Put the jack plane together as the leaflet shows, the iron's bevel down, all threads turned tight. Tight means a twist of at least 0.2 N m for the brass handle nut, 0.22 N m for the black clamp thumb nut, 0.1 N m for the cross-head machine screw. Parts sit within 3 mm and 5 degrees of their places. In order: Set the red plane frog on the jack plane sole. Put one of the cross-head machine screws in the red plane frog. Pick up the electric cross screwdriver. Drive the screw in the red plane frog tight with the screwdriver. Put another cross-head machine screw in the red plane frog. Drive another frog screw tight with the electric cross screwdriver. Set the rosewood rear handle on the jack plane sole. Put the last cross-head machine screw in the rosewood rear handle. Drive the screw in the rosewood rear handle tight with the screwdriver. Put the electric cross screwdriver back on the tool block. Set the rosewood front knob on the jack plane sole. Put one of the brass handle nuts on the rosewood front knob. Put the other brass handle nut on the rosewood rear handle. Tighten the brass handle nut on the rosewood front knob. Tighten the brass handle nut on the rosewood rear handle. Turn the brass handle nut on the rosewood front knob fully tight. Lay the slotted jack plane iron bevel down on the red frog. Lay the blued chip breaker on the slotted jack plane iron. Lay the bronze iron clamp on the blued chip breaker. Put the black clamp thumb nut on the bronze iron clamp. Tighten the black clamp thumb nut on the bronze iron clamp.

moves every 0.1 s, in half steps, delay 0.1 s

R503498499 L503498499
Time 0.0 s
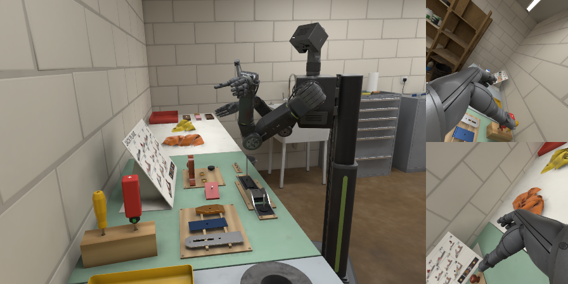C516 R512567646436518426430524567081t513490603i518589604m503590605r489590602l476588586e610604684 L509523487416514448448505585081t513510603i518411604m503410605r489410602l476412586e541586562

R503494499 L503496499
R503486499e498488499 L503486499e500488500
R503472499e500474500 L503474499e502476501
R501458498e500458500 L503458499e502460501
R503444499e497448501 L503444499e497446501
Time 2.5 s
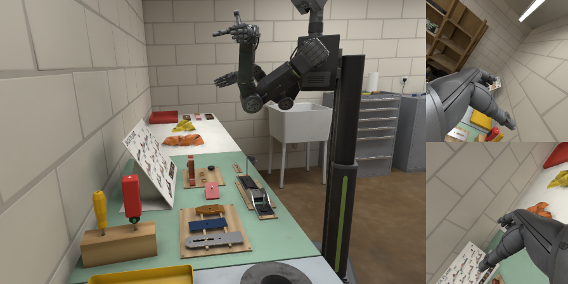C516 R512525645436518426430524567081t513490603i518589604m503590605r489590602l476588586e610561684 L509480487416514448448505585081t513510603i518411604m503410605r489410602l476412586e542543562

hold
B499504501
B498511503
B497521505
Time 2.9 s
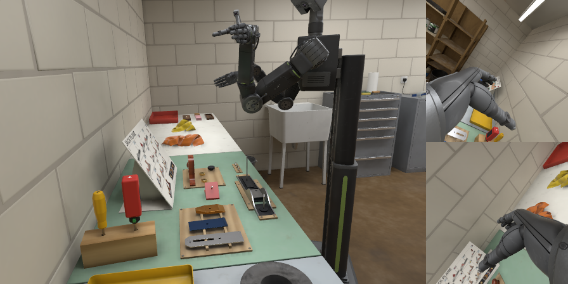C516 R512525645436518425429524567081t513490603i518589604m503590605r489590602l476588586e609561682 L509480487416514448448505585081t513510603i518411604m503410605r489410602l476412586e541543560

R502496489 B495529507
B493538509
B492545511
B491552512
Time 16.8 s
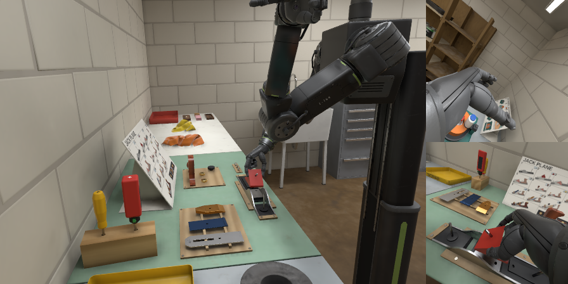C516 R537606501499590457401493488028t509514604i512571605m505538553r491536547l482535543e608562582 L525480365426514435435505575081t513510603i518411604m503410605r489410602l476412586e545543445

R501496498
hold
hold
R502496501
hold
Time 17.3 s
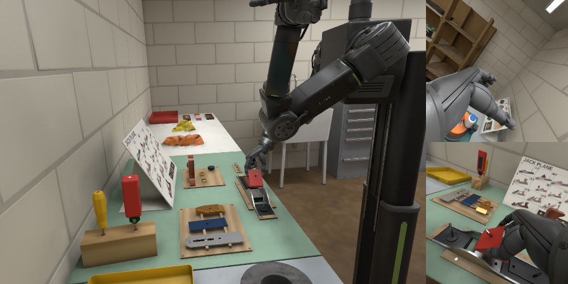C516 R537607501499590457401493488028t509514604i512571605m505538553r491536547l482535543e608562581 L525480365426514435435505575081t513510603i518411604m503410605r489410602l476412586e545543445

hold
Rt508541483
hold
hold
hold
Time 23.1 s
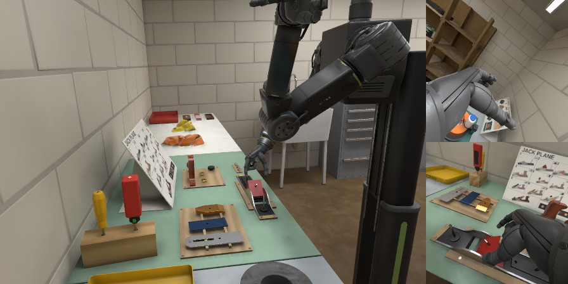C516 R537607501505589454400502492042t512502604i513577605m505536562r491534556l482533550e606562582 L525480365426514435435505575081t513510603i518411604m503410605r489410602l476412586e545543445

Rt500497500i502504500m500501510
Rt501493500i505508500m499510528
Rt501489500i505510499m499535540
Rt500490499i505508499m500547533
Rt500494499m501543515
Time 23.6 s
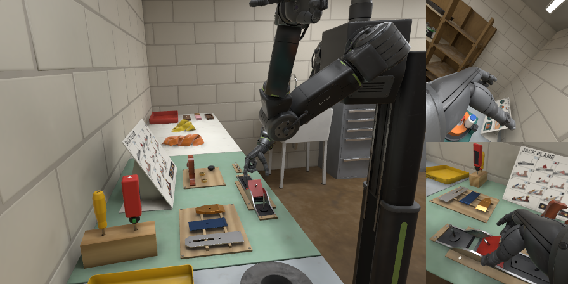C516 R537607501505589454400502492064t513493604i517586605m504554598r491534556l482533550e606562582 L525480365426514435435505575081t513510603i518411604m503410605r489410602l476412586e545543445

Rm501525502
hold
Ri501500500
R502498501
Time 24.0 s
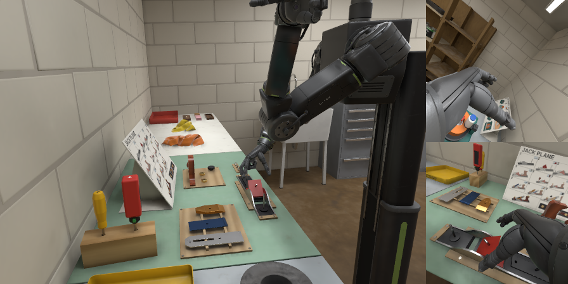C516 R537607501505589454400502492081t513490603i520589604m505589605r491534556l482533550e606562582 L525480365426514435435505575081t513510603i518411604m503410605r489410602l476412586e545543445

R508494510504500501500
R516490523511498502500
R533482547522496503500
R546476571531494504500
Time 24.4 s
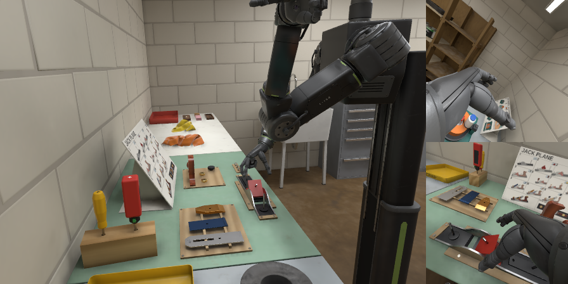C516 R539606504505591458400501491081t513490603i520589604m505589605r491534556l482533550e608561584 L525480365426514435435505575081t513510603i518411604m503410605r489410602l476412586e545543445

R550476597531494504500
R544480616528496505500t500506501i500498501m500498500
R529486631t500512501i500492501m500492500
R516494639511498502500t500515501i500488501m500488500
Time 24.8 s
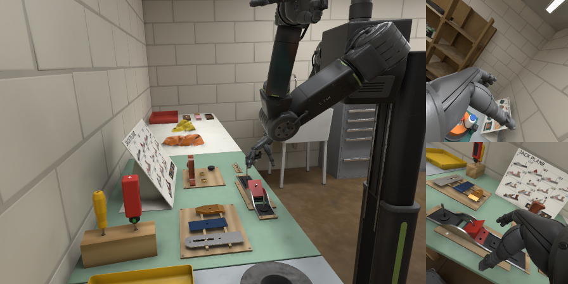C516 R546602521503596472401500489079t513495604i520586605m505587605r491534556l482533550e613551596 L526480365426514435435505576081t513510603i518411604m503410605r489410602l476412586e545543445

R499504643507498500500t500513500i500488500m501488500
R487512639509500501500t500512500i500490500m501488500
R467522635513502502500t500514500i500489500m499489500e494424547
R456530627518502502500t500516500i500489500m499488500e485448529
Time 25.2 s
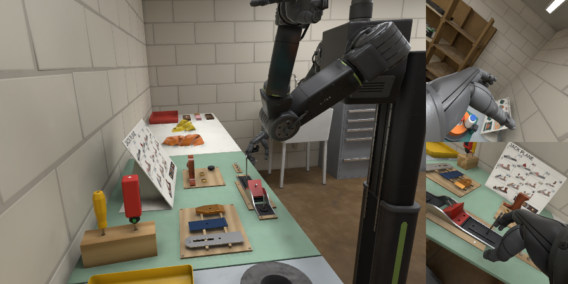C516 R544604543503597477401500488047t513511605i520571606m506571605r491534556l482533550e616536607 L526480365426514435435505576081t513510603i518411604m503410605r489410602l476412586e545543445

R444540620523500501500i500489500m500488500
R436548614528500502500t500503500i500488500m500489500
R435548601528500502500t500502500i500494500m500495500
R439544589527500504500t500499500i500498500m500499500
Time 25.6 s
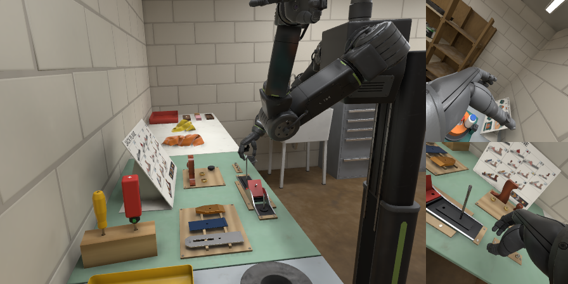C516 R535611562502599490401501488024t513521605i520557606m505557605r491534556l482533550e612533609 L525480366426514435435505576081t513510603i518411604m503410605r489410602l476412586e545543445

R452534569521500505500t500509498i499496499m500497499r500500499
R467526548515500503500t500501500i500497500m500498500
R482514526t500504499i500496499m500497499
Rt501511497i499493498m500493498r500500498l500500498
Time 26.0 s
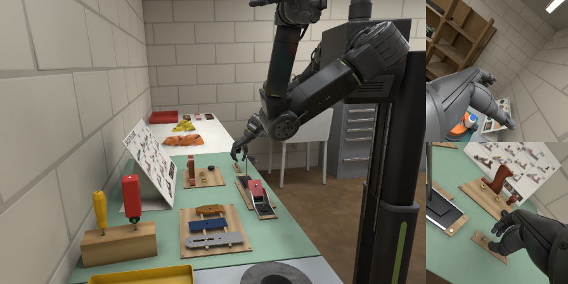C516 R528616572500600499401500488018t513525604i520555605m505556605r491534555l482533550e609535607 L525480366426514435435505576081t513510603i518411604m503410605r489410602l476412586e545543445

Rt500499500i500501500m500499500r500500501l500500501
Rt500496501m500501501r500500501l500500501
R501498498502500501500l500500501
hold
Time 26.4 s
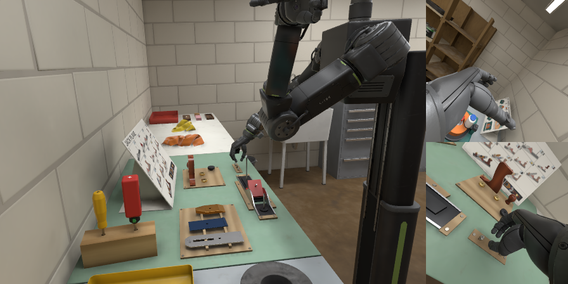C516 R527616573500600500401500488017t513525604i520555605m505554605r491534556l482533550e608536607 L526480366426514435435505575081t513510603i518411604m503410605r489410602l476412586e545543445

hold
hold
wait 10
R502508489
R502520480
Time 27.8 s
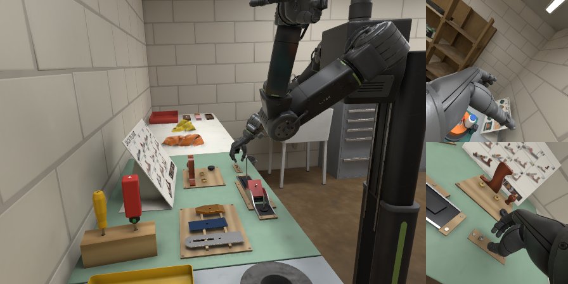C516 R527617573500600500401500488019t513523604i520555605m505555605r491534556l482533550e608536607 L526480366426514435435505575081t513510603i518411604m503410605r489410602l476412586e545543445

R501528477
R502530480
R501528488
R502526494
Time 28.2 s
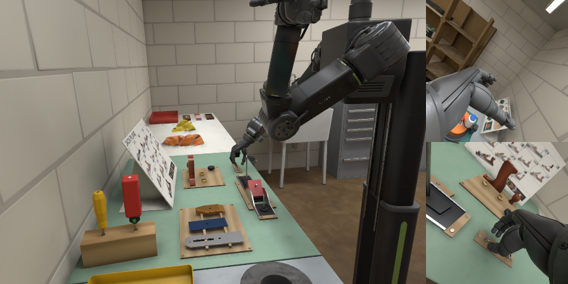C516 R527621570500600500401500488019t513523604i520555605m505555605r491534556l482533550e608540604 L525480366426514435435505576081t513510603i518411604m503410605r489410602l476412586e545543445

R501522498
R501516498
hold
hold
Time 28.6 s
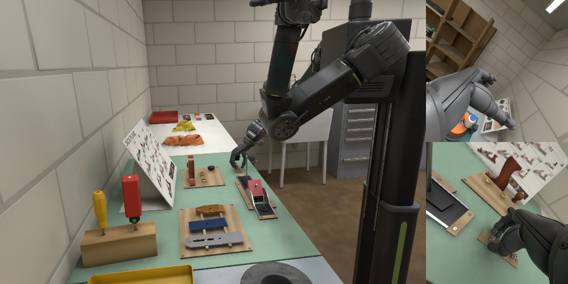C516 R527625569500600500401500488019t513523604i520555605m505555605r491534556l482533550e608542603 L526480366426514435435505575081t513510603i518411604m503410605r489410602l476412586e545543445

hold
Rt500503500i500497500m500497500
Rt500505500i500495500m500495500
Ri500495500m500495500
Rt500504500i500495500m500495500
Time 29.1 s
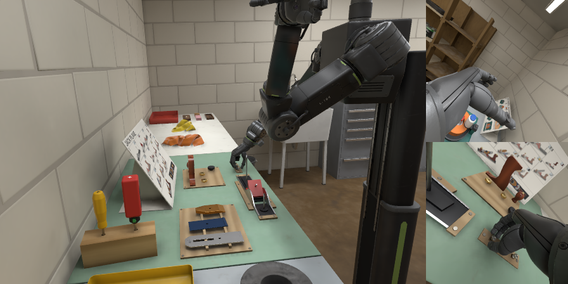C516 R527625569500600500401500488011t513527604i520551605m505551605r491534556l482533550e608542603 L526480366426514435435505575081t513510603i518411604m503410605r489410602l476412586e545543445

Ri500498500m500499500
Rt500502499i500498499m500498499r500500499l500500499
Rt500501500i500498500m500499500l501500500
Rt500502499m500498499
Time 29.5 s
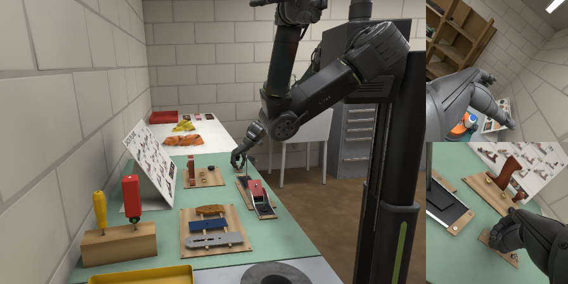C516 R527625569500600500401500488007t513529604i520549605m505548605r491534555l482533550e608542603 L525480366426514435435505575081t513510603i518411604m503410605r489410602l476412586e545543445

Rr500500499l500500499
Rr500501498
Rt500502500i499498499m500499500l500500498
hold
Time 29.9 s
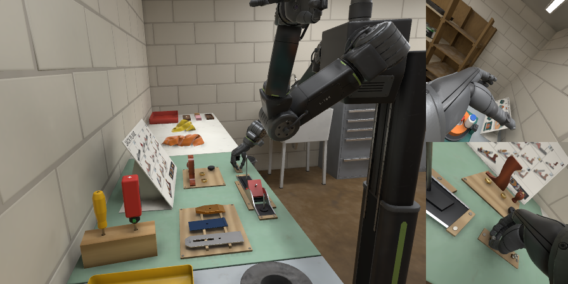C516 R527625569500600500401500488006t513530604i520548606m505547605r491534553l482533548e608542603 L525480366426514435435505575081t513510603i518411604m503410605r489410602l476412586e545543445

Rr500500499
Ri500499500
hold
R503496499 L500504500499502497500t500496501i500505501m500505500r500505500l500503502
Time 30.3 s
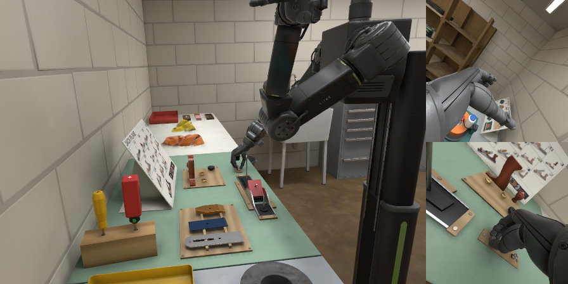C516 R527625569500600500401500488006t513530604i520548606m505547605r492534553l482533548e608542603 L526480366426514435435505575081t513510603i518411604m503410605r489410602l476412586e545543445

R503492499 L495510504499506494500e510516492
R504484498 L482522512496512488500i500505501m500505500r500505500l500503502e525534478
R506474495 L468536522494520481500t500496501m500501500r500503500l500503501e539552464
R516460484498500499500 L456550528492528473500t500488502i500505501m500502500l500502501e549558471
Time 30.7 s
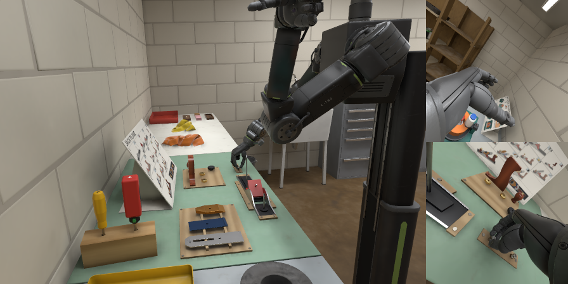C516 R527623569500600500401500488006t513530604i520548606m505547605r492534553l482533548e608541603 L523482367423517438439510579077t513506604i518417606m503416605r490416602l476416588e548547442

R534448468496500499500 L447560534491534467500t500496501i500501500m500501500e554560471
R554438450494500498500 L443564536489536466500t500491501i500504501m500503500e554552481
R571434432491500499500 L441564540491536464500t500487501i500507501m500505501e551546486
R578432418491500499500 L440564538491536464500t500503499i500499500m500501500
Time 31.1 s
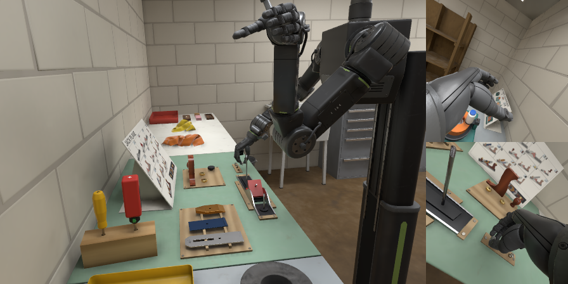C516 R534614563500600497401500488005t513530604i520548606m505547605r492534553l482533548e612537607 L514492374417528451457524587063t513495606i518421607m503418605r490417602l476417588e557556439

R578436408489500498500 L438564540491538464500t500509498i500496499m500499500
R567446396491502499500 L437566539491538464500e534526504
R549460386493502500500 L437566539491538464500t500506499e530520506
R531474373496504499500 L437566539491538464500e526518501
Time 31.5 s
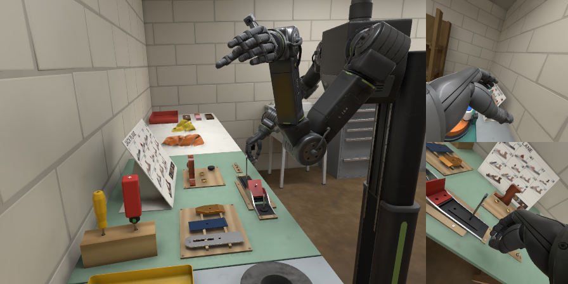C516 R545605548501600493401500489005t513530604i520548606m505547605r492534553l482533548e617538606 L503503381416543466481535592073t513503604i518418606m503418605r490417602l476417588e562561439

R514486367496506499500 L438564540491538464500
R494498365498508499500e466606409 L438564540491538464500
R473506367500508500500e452604394 L438564540491536464500
R454516376503508499500e440594386 L437564539489536466500
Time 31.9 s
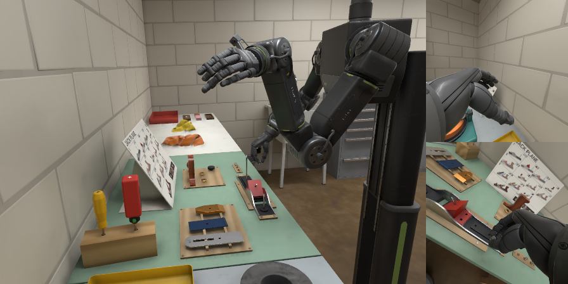C516 R545604527501600491400500493005t513530604i520548606m505547605r492534553l482533548e613553593 L493514388421557480507541591074t513504605i518417606m503418605r490417602l476417588e566563437

R439524388503508499500e437580384 L436564541489538466500e509504462
R438534406502508501500e442560394 L434564542489538466500e503502456
R448542428502506501500 L436564541489538463500
R465548452 L437564542489536463500
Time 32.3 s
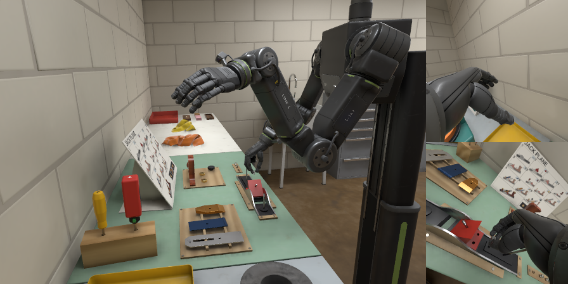C516 R536609511501600493400501497005t513530604i520548606m505547605r492534553l482533548e603565576 L483525395430571491532543585074t513504605i518417606m503418605r490417602l476417588e567563431

R481550475 L437562542491536464500
R494546491 L437562546489538466500
R500536500 L435560545489538466500
R503524502 L435562545489538466500
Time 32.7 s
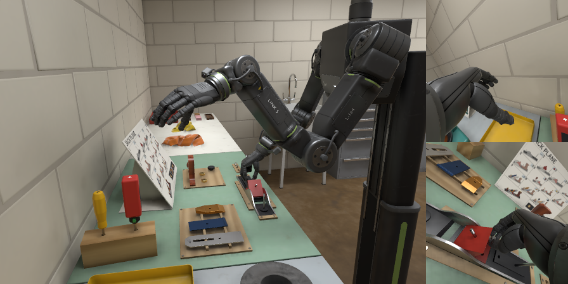C516 R533617507501600493400501498005t513530604i520548606m505547605r492534553l482533548e602567571 L472536402445583499556539573074t513504605i518417606m503418605r490417602l476417588e564561428

L434562542491536464500
L433562544491536464500e462466474
L433562544491536464500e459462474
L435564545489538466500
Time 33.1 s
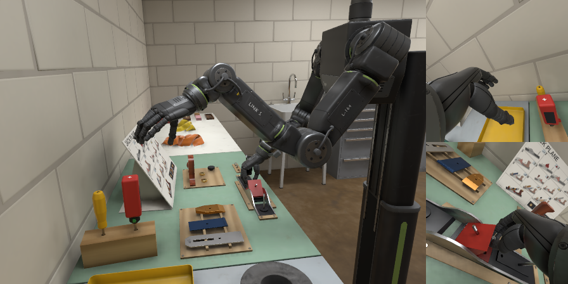C516 R533618507501600493400500498005t513530604i520548606m505547605r492534553l482533548e603567571 L462547409463593503576529558074t513504605i518417606m503418605r490417602l476417588e558557424

L436564543489538466500
L435562545489538466500
L432562546489536466500
L435560545491534467500
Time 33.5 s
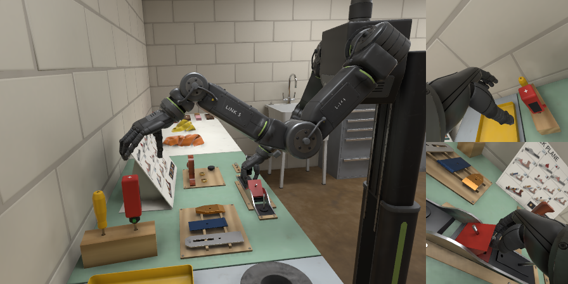C516 R533618507500600493400500498005t513530604i520548606m505547605r492534553l482533548e603567571 L452558416482598503590515540074t513504605i518417606m503418605r490417602l476417588e550549424

L440554541492532470500e438420508
L453544533493526475500
L467530523494520484500
L483516515497512491500
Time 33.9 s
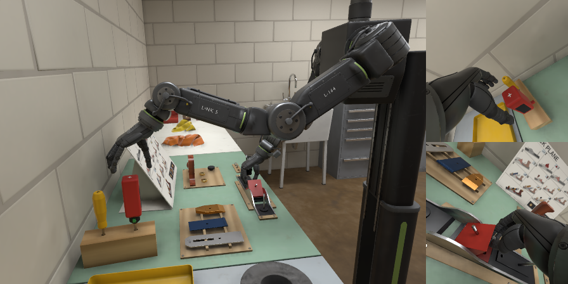C516 R533618508501600493400500498005t513530604i520548606m505547605r492534553l482533548e603567571 L444566421498600500597502525074t513504605i518417606m503418605r490417602l476417588e541537425

L492506509
hold
hold
hold
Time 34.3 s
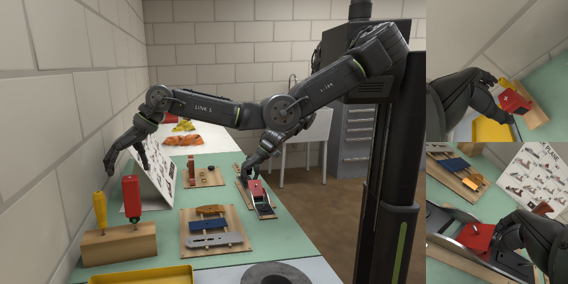C516 R533618508501600493400500498005t513530604i520548606m505547605r492534553l482533548e603567571 L442568422500600500597500522074t513504605i518417606m503418605r490417602l476417588e540535426

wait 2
L504496501
R502500501 L506496502
hold
L506496502
L504496501
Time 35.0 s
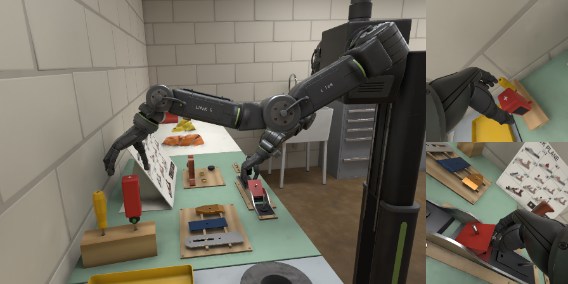C516 R533618508501600493400500498005t513530604i520548606m505547605r492534553l482533548e603567571 L443567422500600500597500522074t513504605i518417606m503418605r490417602l476417588e540535426

R502498501
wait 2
R502500501
R502504501
R501508503500502500500
R501510503
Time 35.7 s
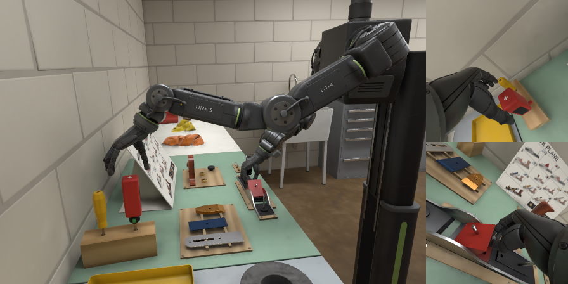C516 R533619508500600493400500498005t513530604i520548606m505547605r492534553l482533548e603567571 L443567422500600500597500522074t513504605i518417606m503418605r490417602l476417588e540535426

R501510503
R502510501
R502510501
R503510499
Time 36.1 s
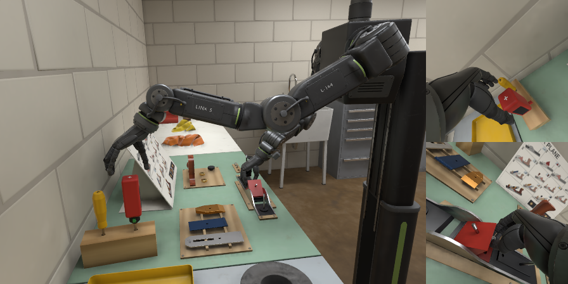C516 R533621508501600493400500499005t513530604i520548606m505547605r492534553l482533548e603567571 L443567422500600500597500522074t513504605i518417606m503418605r490417602l476417588e540535426

R503508499
hold
R502502501
hold
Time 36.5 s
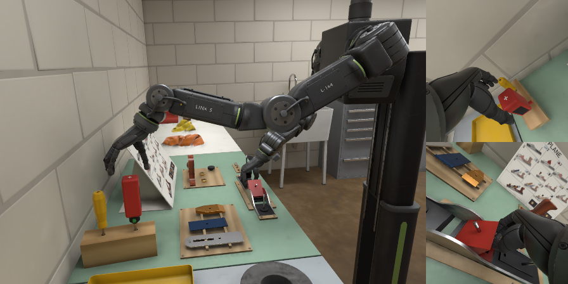C516 R533622508501600493400500499005t513530604i520548606m505547605r492534553l482533548e603567570 L443567422500600500597500522074t513504605i518417606m503418605r490417602l476417588e540535426

hold
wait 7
L503506499
L502516501
L502534501500502500500
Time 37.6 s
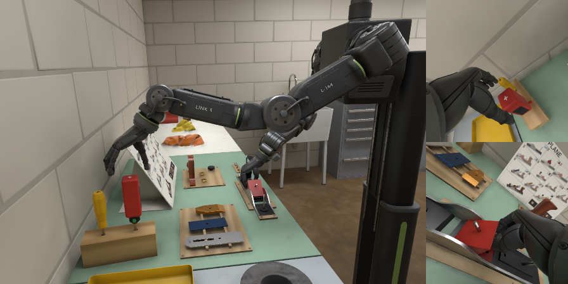C516 R533622508501600493400500499005t513530604i520548606m505547605r492534553l482533548e603567570 L443568422500600500597500522074t513504605i518417606m503418605r490417602l476417588e540535426

L502548501
L502560501
L502564501
L502556501
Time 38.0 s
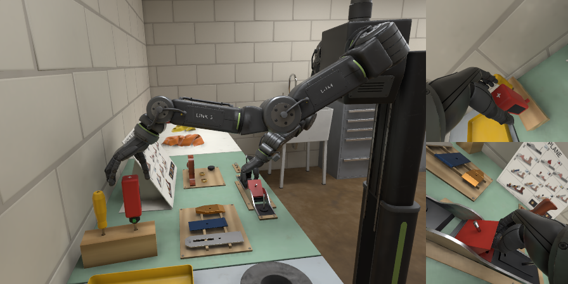C516 R533622508501600493400500499005t513530604i520548606m505547605r492534553l482533548e603567570 L442577422500600500598500521074t513504605i518417606m503418605r490417602l476417588e541536427

L503544502
L504526501
L504512501
hold
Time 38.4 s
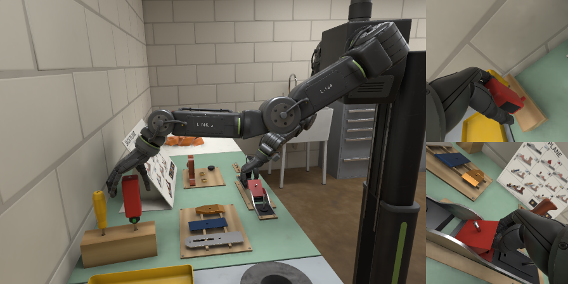C516 R533622508501600493400500499005t513530604i520548606m505547605r492534553l482533548e603567570 L442583422500600500598500521074t513504605i518417606m503418605r490417602l476417588e541537427

hold
hold
Lt500495500i500504500m500505500r500505500l500502501
hold
Li500504500r500505500
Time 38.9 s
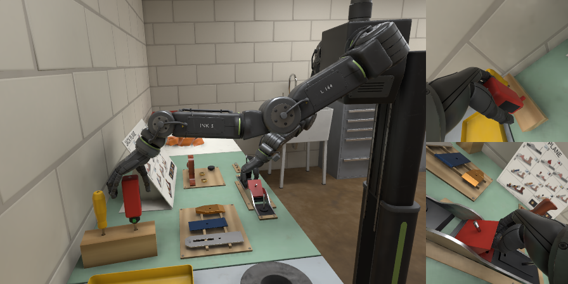C516 R533622508501600493400500499005t513530604i520548606m505547605r492534553l482533548e603567570 L442583422500600500598500521067t513500605i518421606m503421605r490420602l476418589e541537427

Lt500496500i500504500m500505500r500505500l500503501
Lt500496500i500504500m500505500r500505500l500503501
Lt500496500i500504500m500505500r500505500
Lt500496500i500504500m500505500r500505500l500505502
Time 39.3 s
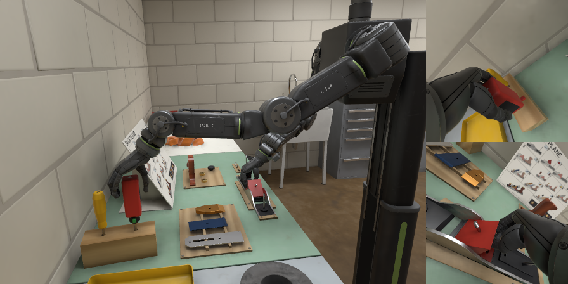C516 R533622508501600493400500499005t513530604i520548606m505547605r492534553l482533548e603567570 L442583422500600500598500521058t513496605i518425606m504427605r490426602l476422590e541537427

Lt500496500i500504500m500505500r500505500l500509501
Lt500496500i500504500m500505500r500505500
Lt500496500i500504500m500505500r500505500
Lt500496500i500504500m500505500r500505500l500505500
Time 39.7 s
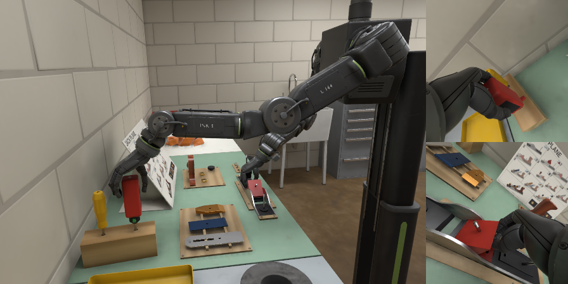C516 R533622508501600493400500499005t513530604i520548606m505547605r492534553l482533548e603567570 L442583422500600500598500521048t513492605i517430606m504432605r490432602l477431591e541537427

Lt500496500i500504500m500505500r500505500l500507500
Lt500496500i500505500m500505500r500505500
Lt500496500i500505500m500500499r500505500l500506500
Lt500501500i500505500m500499500r500505500l500506500
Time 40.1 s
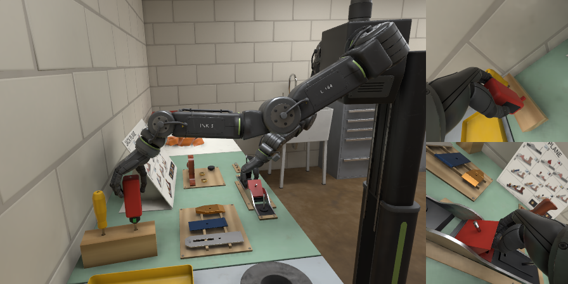C516 R533622508501600493400500499005t513530604i520548606m505547605r492534553l482533548e603567570 L442583422500600500598500521040t513488605i517435606m504436606r490438602l477438591e541537427

Lt500501500i500503500r500505500
Lt501483497i500509498m500506499r500502499l500501500
Lt503465489i500516495m500511497r500504499
Lt503463487i500518495m500511497r500504499
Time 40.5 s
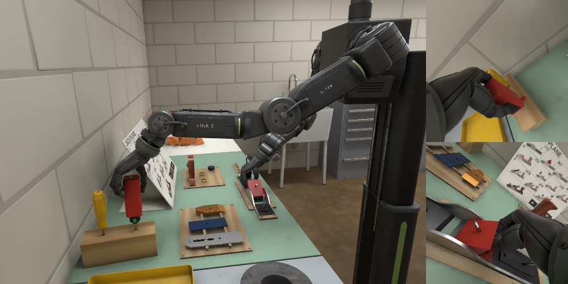C516 R533622508501600493400500499005t513530604i520548606m505547605r492534553l482533548e603567570 L442583422500600500598500521037t513487604i518437605m503437605r489440602l477441591e541537427

Lt502468490i499516496m500509498
Lt502468490i499519496m500511498l500501500
Li499519495m500511497
Lt501468490r501505499
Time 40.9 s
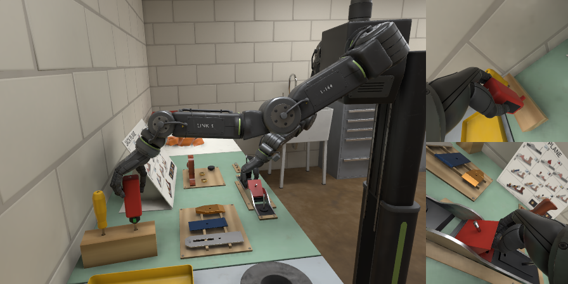C516 R533622508501600493400500499005t513530604i520548606m505547605r492534553l482533548e603567570 L442583422500600500598500521036t514486604i517437605m503437606r489440602l476442592e541537427

hold
Lt501466489i500520495m501511497
hold
Lt501464487i500521494m501512496
Rt500501500i500499500 L504492501
R502498501t500499500i500501500m500501500 L503484499t502463486i500522494
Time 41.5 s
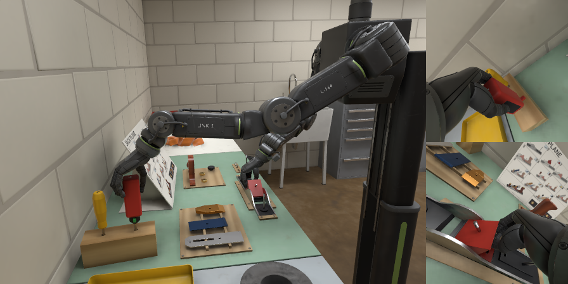C516 R533622508501600493400500499006t513530604i520548606m505547605r492534553l482533548e603567570 L442583422500600500598500522036t514486604i517437605m504437605r489440602l476442592e541537427

Rt500498500i500502500m500502500 L503468499t502462485r501505499
Rt500498500i500502500m500503500 L503450499t503458482i499524492m500514495r501506498
Rt500497500i500503500m500503500 L503428502t503457481i499525492
R503496499t500497500i500505500m500504500r500500501l500500501 L506412502
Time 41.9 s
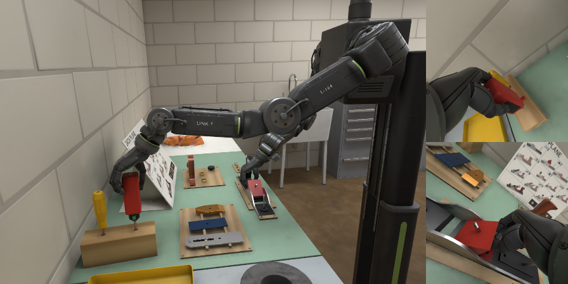C516 R532622508501600493400501499009t513528604i520550606m505550605r492534553l482533548e603567571 L442579422500600500598500522036t514485604i518437605m504437605r490440602l476442592e541537426

R503492499i500504500r500500502 L514402507500504500500i499525492
R503482499i500502500m500503500 L527404517500508500500
R502462501l500500501 L552424534500518500500
R503444502r500500501l500500501 L576444548500526500500e538546463
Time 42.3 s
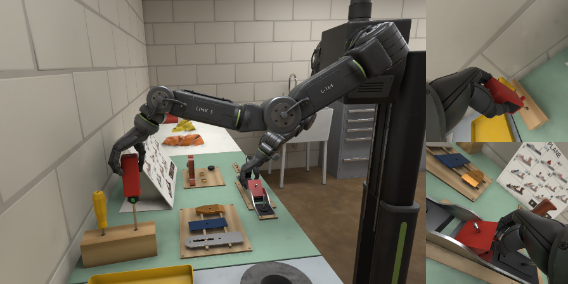C516 R532620508501600493400500499016t513525604i520554606m505553605r492534554l482533549e603567571 L444564423500600500598500519036t514485604i518437605m503437605r490441602l476442592e542538425

R511434505497498501500 L593468559500532500500e550536406
R519430508494496501500 L599484564501534498500e552514375
R532434517488494499500 L607496567502538497500e548494370
R552442534478490500500 L617502573503540495500e548486385
